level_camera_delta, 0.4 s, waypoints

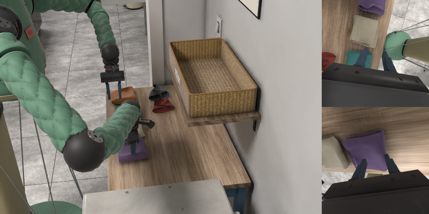R -159 1029 1376, -5 98 17, 24 18 -96, 52. L -251 930 1644, 5 93 -37, -99 0 -14, 40. Base. Camera 1871, -2 52 86, 100 3 0

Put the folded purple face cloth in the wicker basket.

R506532483505499501500 L500500500 B500500500
